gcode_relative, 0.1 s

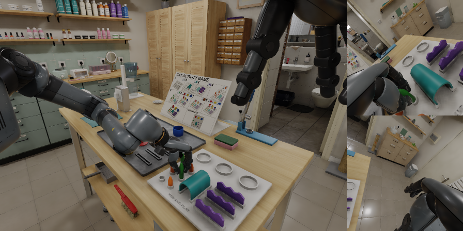R 649 -169 1264, 0 -1 -100, 100 0 0, 96, tips 17 -13 122, 29 106 123, 6 107 125, -18 107 121. L 575 145 920, 6 1 -100, -91 -41 -5, 5, tips 16 -35 123, 25 -58 124, 6 -56 124, -14 -43 56. Camera 493 -353 1319, 11 92 -38, 99 -12 -1

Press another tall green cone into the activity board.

T2 G91 G1 X-0.2 Y0.0 Z-0.5 A0.0 B0.0 C0.0 S0.0
